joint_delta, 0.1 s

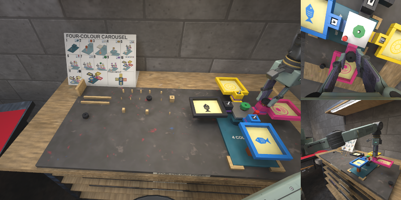R joints 76 105 -83 64 -80 103 -121, 685 -422 170, 0 0 -100, 93 35 0, 27. Torso joints 618. Base. Camera 238 5 553, 73 5 -68, 7 -100 0

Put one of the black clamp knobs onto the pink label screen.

R500507486502512491785473 B500500500
